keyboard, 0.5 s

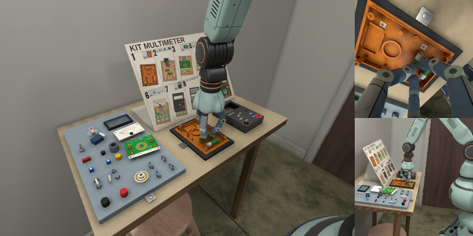R 89 373 485, 0 100 0, 61 0 -79, 13, tips 0 -4 147, 17 10 147, -17 10 147. Camera 399, -1 55 83, 100 1 0

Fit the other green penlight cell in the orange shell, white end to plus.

> d1 s2 x13 index -6 -3 0 middle 6 -3 0
